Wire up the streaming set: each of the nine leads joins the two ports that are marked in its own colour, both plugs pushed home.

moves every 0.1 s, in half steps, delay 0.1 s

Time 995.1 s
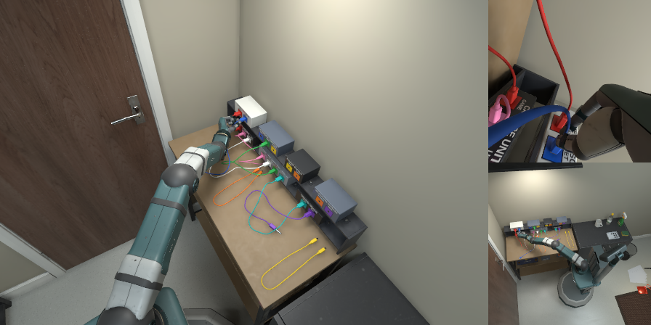C549 R498704487573523564440479577000t516542624i517557626m506545563e462646359

R504496502500500500500
R502496499t502519492
R500496497t501511495i502484493m500500502
Rt500496499i499499498m500499505
R500496497t500486501i499510499m500497508
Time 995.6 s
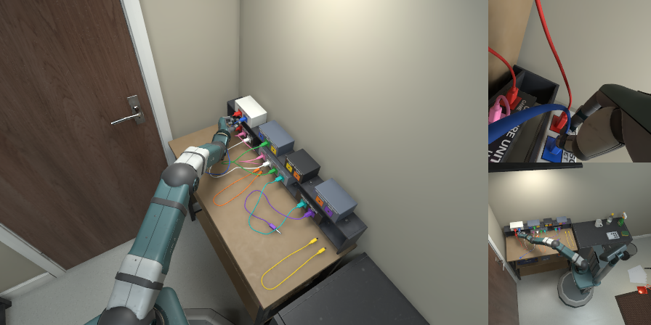C549 R498704487573524564440479577000t515540624i516556626m506545565e462646359

R498496497t500485501i498512500m500499509
R492494493t500487501i499511500m500500506
R487492490500498500500t500495500i499505500
R477486480500498500500i500501500m500500502
R468474471498496501500t500496500i500503500m500500501
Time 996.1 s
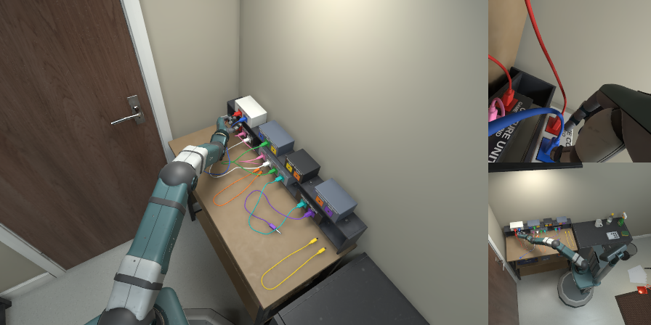C549 R495701484572523565439478576015t515526624i515568625m506543574e460641357

R465456464487496502500t500496500
R463440461472496509500
R458424451464498522500
R454418439459504536500
R458426431460514553500
